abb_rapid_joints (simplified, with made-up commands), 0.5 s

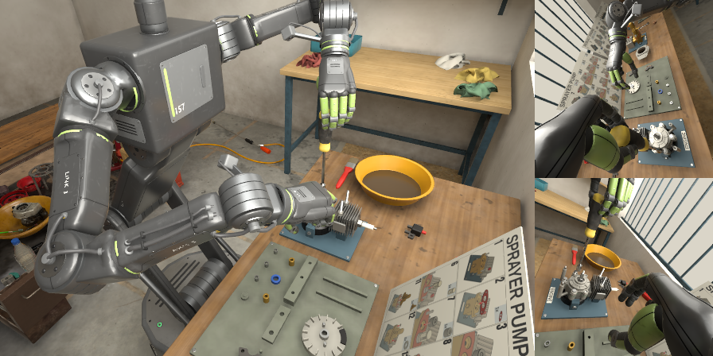R joints 44 46 -33 103 92 -69 -21, 477 -140 1013, -2 33 -95, 49 83 27, 46, tips 15 16 124, 23 77 125, 6 77 125, -10 40 66, -21 39 59. L joints 110 46 -94 114 104 -57 3, 423 72 1115, 1 1 -100, -42 91 1, 23, tips 17 -27 124, 16 -65 125, 3 -65 125, -13 -60 121, -28 -62 109. Torso joints 450. Base. Camera 651 -596 1476, -40 70 -60, 87 48 -2
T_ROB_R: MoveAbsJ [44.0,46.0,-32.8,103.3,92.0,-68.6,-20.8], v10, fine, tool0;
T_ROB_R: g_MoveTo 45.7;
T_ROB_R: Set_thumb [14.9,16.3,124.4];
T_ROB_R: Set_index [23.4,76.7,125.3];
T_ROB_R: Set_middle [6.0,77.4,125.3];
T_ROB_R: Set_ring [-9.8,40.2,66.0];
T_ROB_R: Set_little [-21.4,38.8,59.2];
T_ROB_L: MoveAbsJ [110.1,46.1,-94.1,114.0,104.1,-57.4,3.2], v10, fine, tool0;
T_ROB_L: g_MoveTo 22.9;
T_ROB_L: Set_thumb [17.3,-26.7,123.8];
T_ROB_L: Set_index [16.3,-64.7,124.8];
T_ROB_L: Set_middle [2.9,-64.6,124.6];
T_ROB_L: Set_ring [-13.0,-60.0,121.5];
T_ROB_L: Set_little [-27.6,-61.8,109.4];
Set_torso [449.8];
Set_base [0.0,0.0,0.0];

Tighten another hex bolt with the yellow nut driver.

T_ROB_R: MoveAbsJ [44.0,45.9,-32.8,103.2,92.0,-68.6,-20.8], v10, fine, tool0;
T_ROB_R: Set_thumb [14.9,16.5,124.4];
T_ROB_R: Set_index [22.7,76.7,125.2];
T_ROB_R: Set_middle [6.0,77.4,125.2];
T_ROB_R: Set_ring [-9.8,40.2,65.8];
T_ROB_R: Set_little [-20.9,38.9,58.7];
T_ROB_L: MoveAbsJ [110.8,45.9,-94.4,115.2,102.1,-57.4,7.5], v10, fine, tool0;
T_ROB_L: g_MoveTo 7.9;
T_ROB_L: Set_thumb [18.7,-62.5,108.7];
T_ROB_L: Set_index [19.6,-39.8,115.0];
T_ROB_L: Set_middle [4.0,-52.4,119.9];
T_ROB_L: Set_ring [-13.0,-60.8,121.5];
T_ROB_L: Set_little [-27.5,-61.8,109.4];
